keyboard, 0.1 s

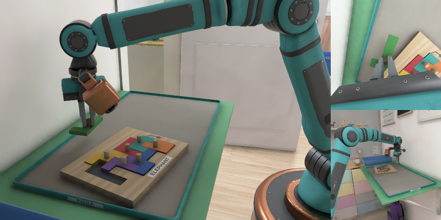R -214 333 697, -1 100 0, 95 1 32, 12. Camera 416, 0 40 92, 100 0 0

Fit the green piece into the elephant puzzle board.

> d2 r7 s7 e4 x12
